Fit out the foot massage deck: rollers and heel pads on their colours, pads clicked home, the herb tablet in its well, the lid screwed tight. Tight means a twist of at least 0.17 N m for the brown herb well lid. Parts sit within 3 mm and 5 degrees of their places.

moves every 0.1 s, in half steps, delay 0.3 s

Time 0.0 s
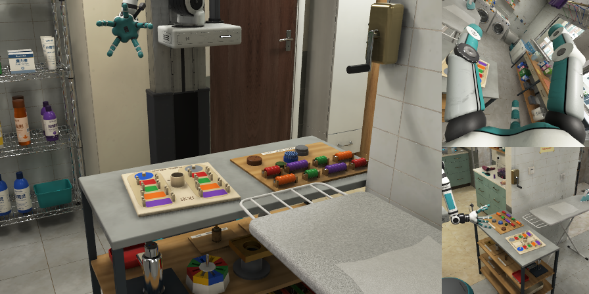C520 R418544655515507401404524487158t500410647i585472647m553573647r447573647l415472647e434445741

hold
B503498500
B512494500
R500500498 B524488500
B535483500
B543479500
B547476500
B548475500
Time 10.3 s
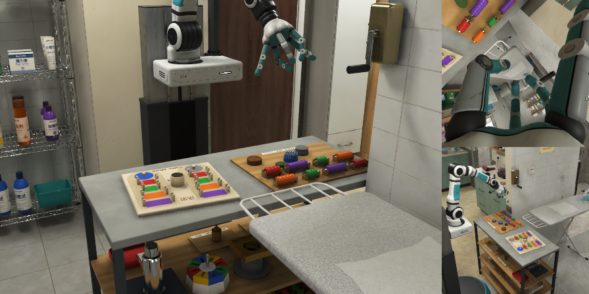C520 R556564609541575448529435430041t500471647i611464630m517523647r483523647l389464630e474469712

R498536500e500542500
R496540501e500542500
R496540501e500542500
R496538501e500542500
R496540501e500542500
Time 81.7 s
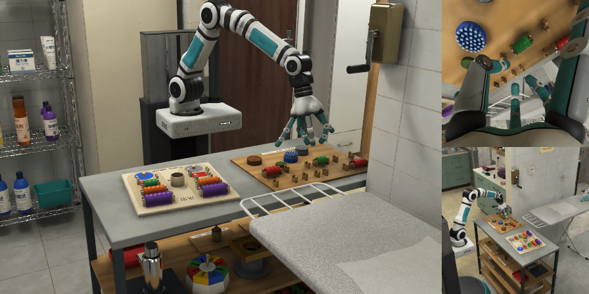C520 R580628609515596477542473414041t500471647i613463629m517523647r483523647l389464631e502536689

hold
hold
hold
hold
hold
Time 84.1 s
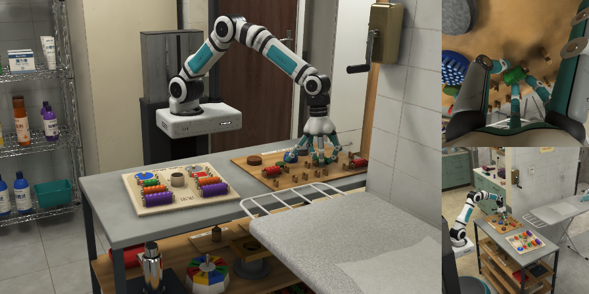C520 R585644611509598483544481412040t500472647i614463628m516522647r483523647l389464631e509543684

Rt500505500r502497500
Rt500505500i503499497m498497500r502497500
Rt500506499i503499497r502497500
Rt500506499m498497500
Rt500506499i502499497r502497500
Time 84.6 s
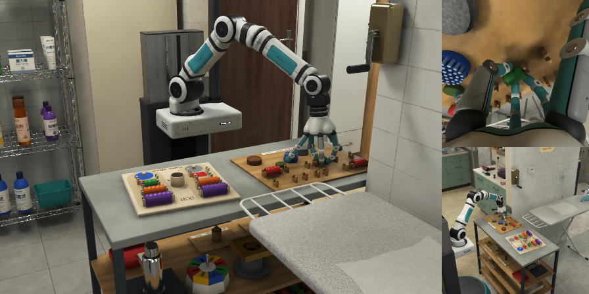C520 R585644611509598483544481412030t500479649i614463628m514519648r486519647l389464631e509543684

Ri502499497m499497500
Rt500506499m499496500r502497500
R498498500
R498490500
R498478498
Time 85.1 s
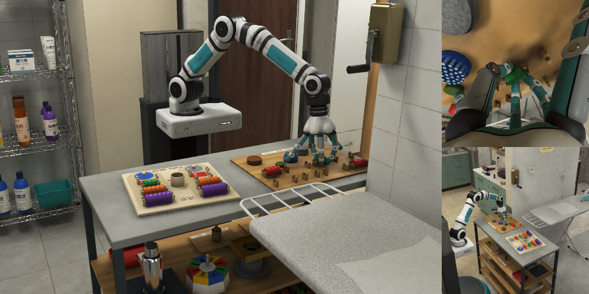C520 R585644611509598483544481412029t500480651i615463627m513519649r487519649l389464631e509543684

R494452499498500498500
R485434496495502495500
R454432487488502486500t500514494i503499497
R422442477483500478500t500515493
R401454472476500475500t500515493
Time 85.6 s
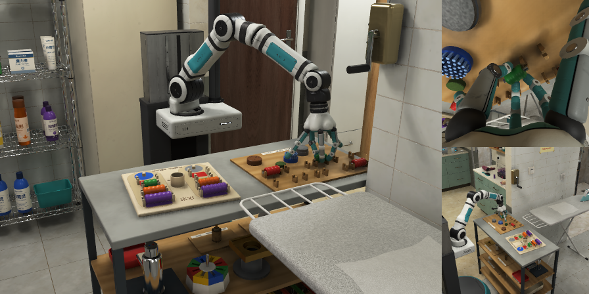C520 R584637610509598482544480412029t500479651i614463628m514519650r487519650l388464630e506540686

R397468471472502476500t500515492i502499497
R394478469468504478500i502499497
R394482467467506481500
R394488469467506485500
R394490469470506490500
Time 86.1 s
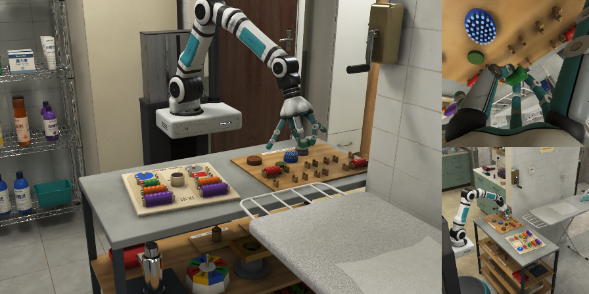C520 R563625603528589463536455419030t500485649i616462626m514523651r487523651l388464630e484525699

R394492467480506499500
R396494465493508509500
R395496463509508517500
R395496461519508521500
R395498461528506524500
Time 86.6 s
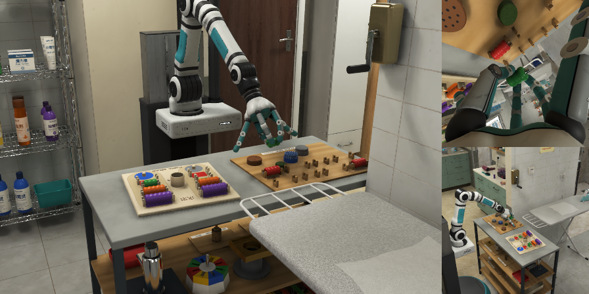C520 R535622594532574441528433431030t500485648i615462627m514524651r487524651l388464630e473521706

R395500463532506524500
R395504463535506519500
R397510463537506517500
R408516465536504513500
R423518471534502509500
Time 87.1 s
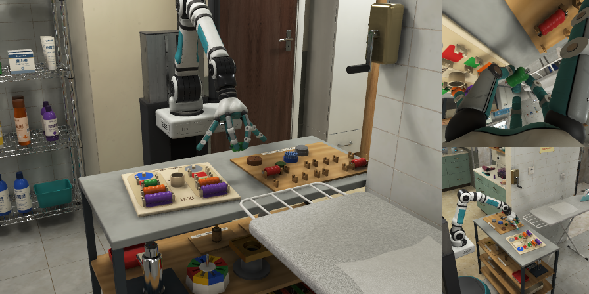C520 R507623584514590458534456417030t500485648i615462627m514524651r487524651l388464630e471524697

R447520482525502504500
R473518492517502504500
R490510500
hold
hold
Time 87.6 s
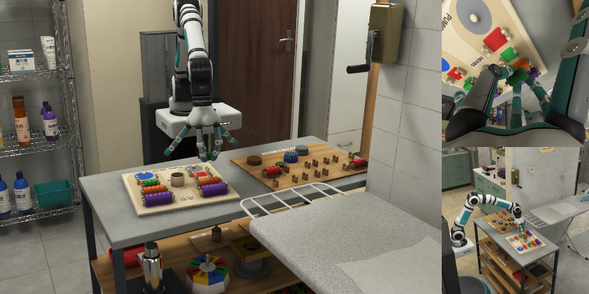C520 R488627578506599484535483408030t500485648i615462627m514524651r487524651l388464630e470530682

hold
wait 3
R500498502
hold
hold
hold
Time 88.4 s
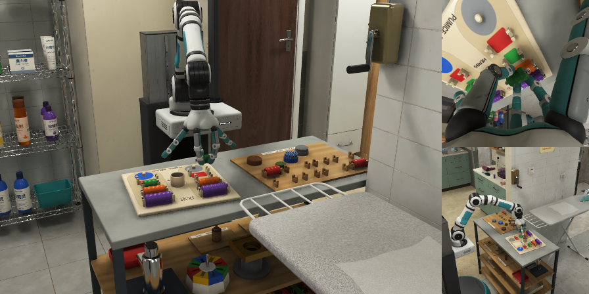C520 R487629577505599487535486407030t500485648i615462627m514524651r487524651l388464630e470531680

R497522505500502498500
R493546509
R493552509502500498500
R497540505
R498530502
R500524502
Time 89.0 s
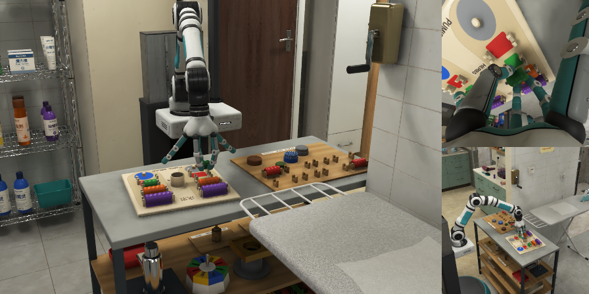C520 R486635578505599487534486407030t500485648i615462627m514524651r487524651l388464630e470532679

R500516500
R500508502
R498502502
hold
hold
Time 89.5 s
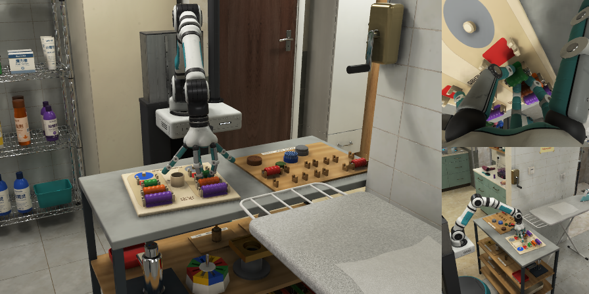C520 R486643578506599488534486407030t500486648i615462627m514524651r487524651l388464630e470534676

R500498498t500505498i502500498m499493498r501494498
R501498496t500502500i501500499m500498500r500498500l499500499
R501498496t500500499i501500500m500501500r500501500l499500500
R501496496t500501499m501501500
R501490496t500501499m501502500r499502500
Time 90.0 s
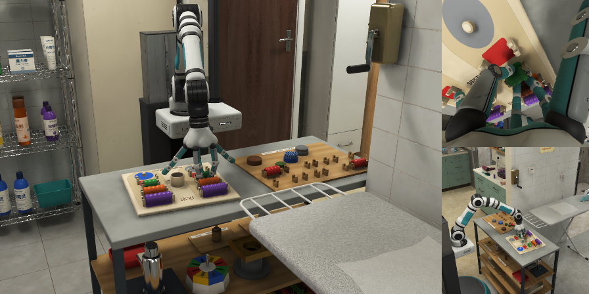C520 R486643578506599488534486407031t500484649i614463627m514523651r487524651l388464630e470534676

R502480498t500501499i499500501m501502500l501500501
R500462498498500500500t500500498i498500502m502503500r498503500l500499500
R504448501494500499500t500496497i499500502m502502498r497502498
R521442507484500498500t500492496m503500497r496500497l499500499
R543446514475498498500t500490499m503500497r496501497l499500499
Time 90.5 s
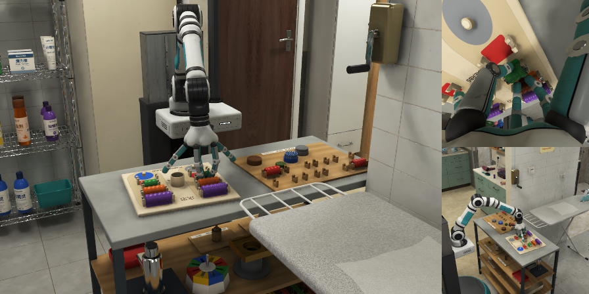C520 R486639577506599488534486407037t500480649i614463628m515526651r486526651l388464630e470534677

R560456519467498495500t500494500i499501501m502499498r498500498
R570468520464496491500m500498499r500498499
R574478521464496489500i501500499m499498499r501497499
R576486521468496489500m499498499
R576490521478494489500i503499497
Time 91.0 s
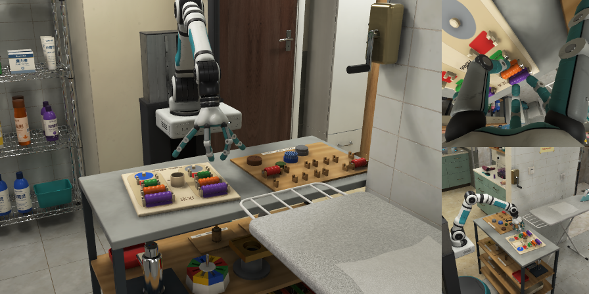C520 R499627580510593465534463414045t500471647i611464631m518525647r482526647l387463629e471526692

R576494519491494491500t500501500
R575496517506494497500r500499500
R577500517520492501500
R579504514531494507500
R575508513536494511500
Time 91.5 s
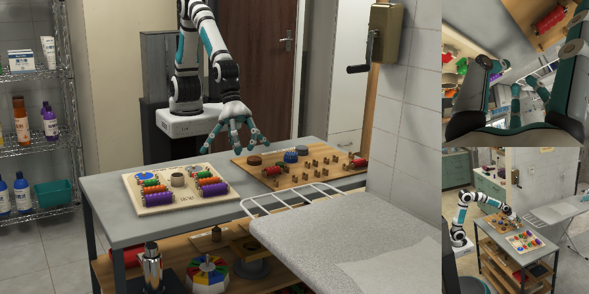C520 R518625584518585451534448422042t500471647i611464630m517523647r483524647l387463629e473523699

R567514512534494513500
R554518510533496515500
R533518507524498513500
R515516504515498508500
R502508502
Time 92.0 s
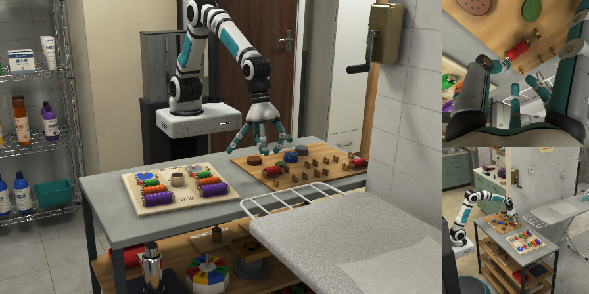C520 R539628588510598481543479412041t500472647i612464630m517523647r483523647l387463629e486532684

hold
hold
hold
hold
hold
R496498501
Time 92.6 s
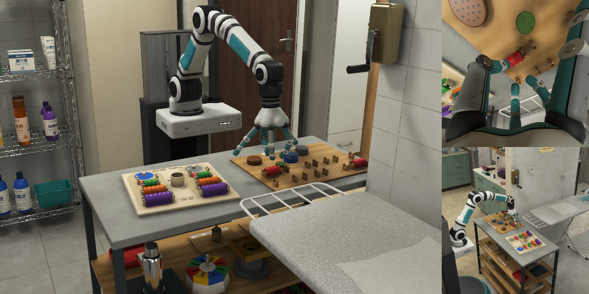C520 R541631589506599488544486411041t500472647i612464630m517523647r483523647l387463629e489535680

hold
R496496501
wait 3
R498526500
R500552500
R500558500
R498546502
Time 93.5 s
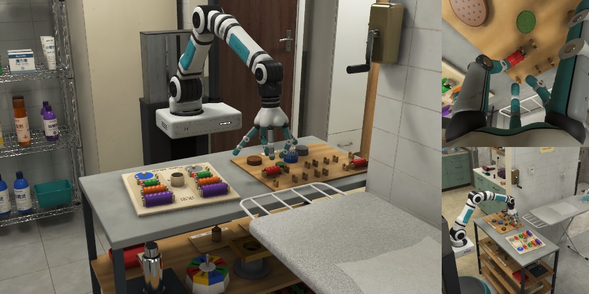C520 R541630589506599488544486411041t500472647i612464630m517523647r483523647l387463629e489535680

R496530503
R498518502
R498508500
R498502500
hold
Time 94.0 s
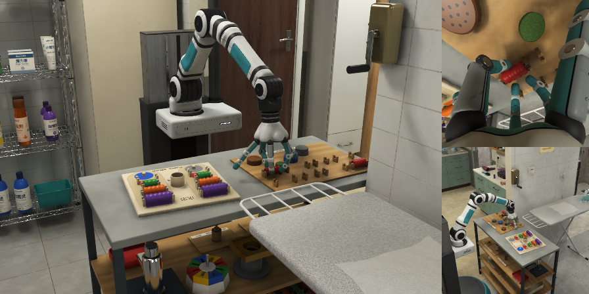C520 R541643589506599488544486411041t500472647i612464630m517523647r483523647l387463629e491538677

hold
Rt500505501m498497501r502497501l498499497
hold
Rt500505501l499500498
Rt500505500m498497500r502497500l502501501
Rt500505500m498497500r502497500
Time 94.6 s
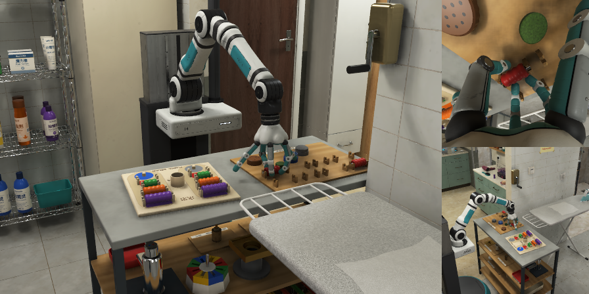C520 R541644589506599488544486411038t500474647i612464630m516522647r484522647l387463628e491538677

Rt500505500m498497500r502497500
Rt500506500m498497500r502497500
Rt500506499m498497500
Rt500506499r502497500l498499499
Rt500506499m498497500
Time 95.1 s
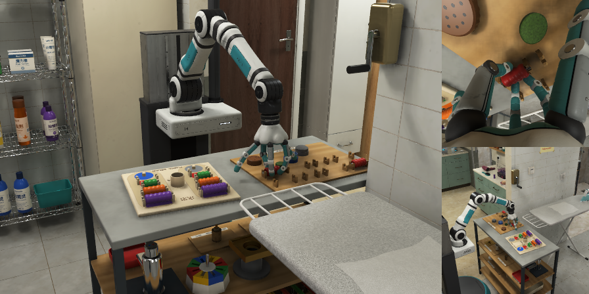C520 R541644589506599488544486411030t500479650i612464630m514519648r486519648l391465631e491538677

Rr502497500l498499499
Rt500506499
R498498500
R498490500
R496476501
R494454501498500498500
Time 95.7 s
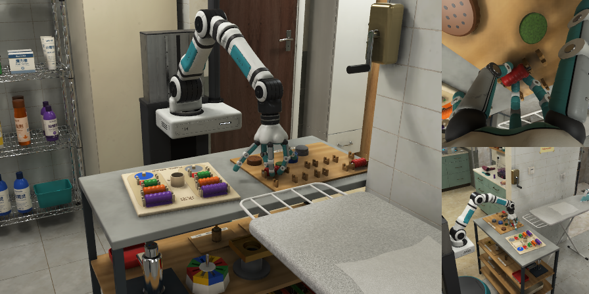C520 R541644589506599488544486411028t500479651i612464630m513519649r487519650l388463629e491538677

R486436500493500497500
R457434496485502492500
R424442493476502487500
R403456490468502487500
R397468489464504489500
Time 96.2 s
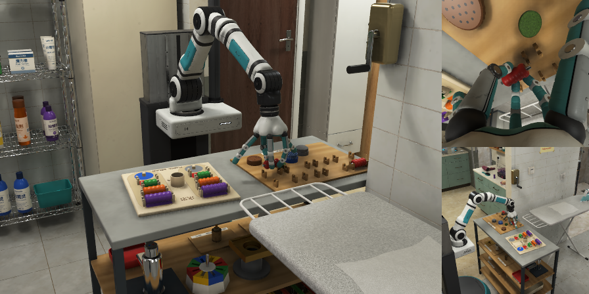C520 R539634589508598484544482412029t500480652i612464630m513519650r487519650l388463629e486533683

R397478489464506491500
R397484489463506493500
R395488489463506497500
R393490490466506501500
R395492488477508506500
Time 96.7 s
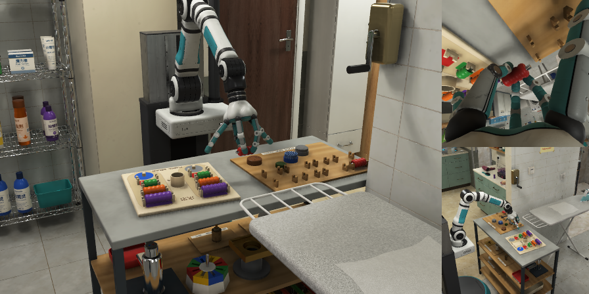C520 R514624585517588455537452421029t500480652i612464630m513519650r487519650l388463629e472523700

R395494486489508510500
R394496484508506513500
R394498484522506513500
R394500484532506511500
R394502482538506508500
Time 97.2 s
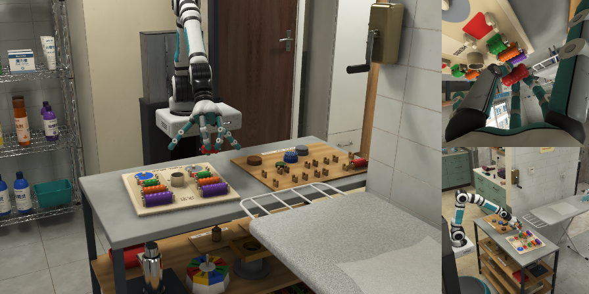C520 R489622581512576437535437431029t500480652i612464630m513519650r487519650l388463629e467521706

R396506481539504504500
R398510483537504503500
R407514486536504499500
R421518488536502497500
R448520492526500496500
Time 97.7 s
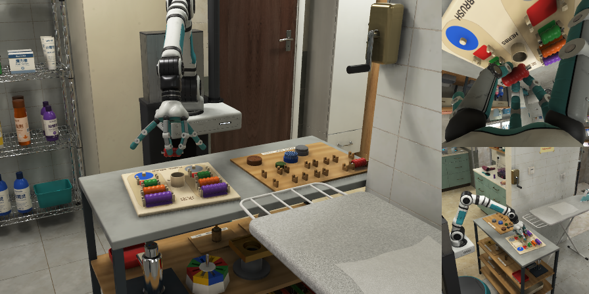C520 R458624576503593464536465414029t500480652i612464630m513519650r487519650l388463629e461526691

R475518496516500498500
R492508501
hold
hold
hold
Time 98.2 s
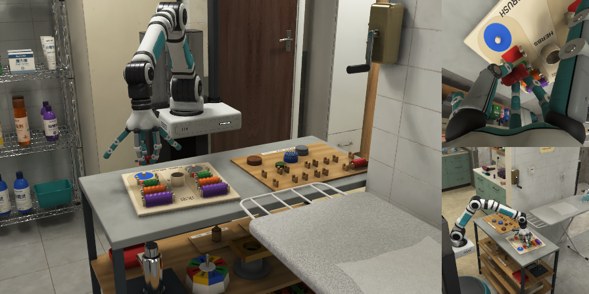C520 R443629574505599486535485407029t500480652i612464630m513519650r487519650l388463629e456533678

hold
hold
hold
R502498502
hold
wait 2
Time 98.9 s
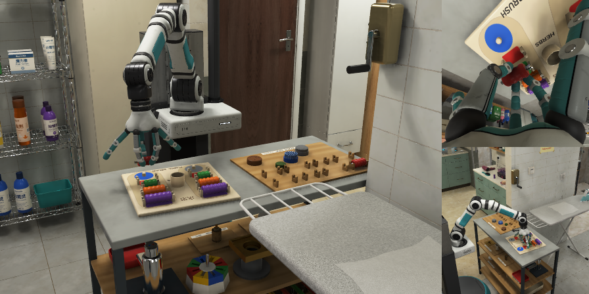C520 R443629574505599487535486407029t500480652i612464630m513519650r487519650l388463629e456533678

R500522502
R500544502
R500550502
R500538502
R500530502
R500522502
